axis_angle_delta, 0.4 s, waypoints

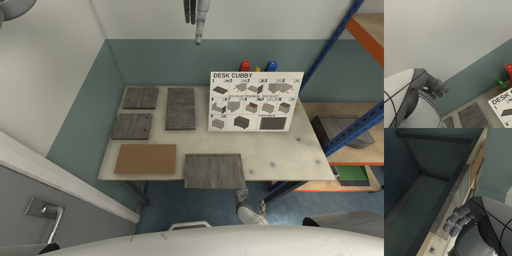R 258 -257 863, 67 -56 -49, 55 82 -18, 46, tips 14 20 134, 25 81 135, 6 82 136, -11 83 131. L 671 -76 1308, 0 0 -100, -100 0 0, 104, tips 9 10 133, 25 -112 135, 7 -113 135, -11 -113 131. Base. Head -5 56. Camera 125 -9 1587, 56 -5 -83, -9 -100 0

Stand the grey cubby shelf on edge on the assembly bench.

right position: 0.4 3.6 -1.5; rotation: -0.86 0.07 0.51 26.1; gripper: 4.5; thumb: 0.0 0.0 0.0; index: 0.0 0.0 0.0; middle: 0.0 0.0 0.0; ring: 0.0 0.0 0.0
left position: 0.0 0.0 0.0
base: 0.0 0.0 0.0
